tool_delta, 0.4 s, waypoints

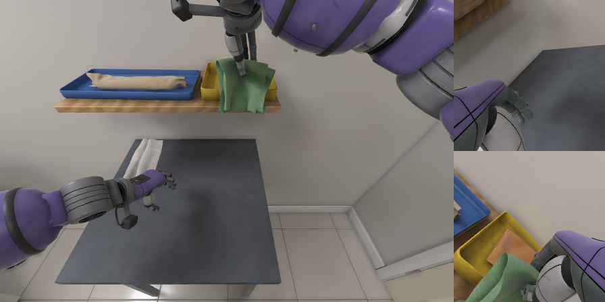R 36 154 426, 21 97 14, 0 -14 99, 0, tips 15 43 122, 21 57 125, 4 57 124, -13 52 122. L -192 473 280, 6 99 12, -42 14 -90, 59, tips 15 -10 124, 21 -84 125, 4 -84 125, -13 -85 122. Base. Head 0 45. Camera 561, 0 70 71, 100 0 0

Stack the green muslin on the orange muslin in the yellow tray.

R507571530516500496500t503516493i499487495m500496498r500500500 L500500500500500500501t500500500i500500500m500500500r500500500 B500500500
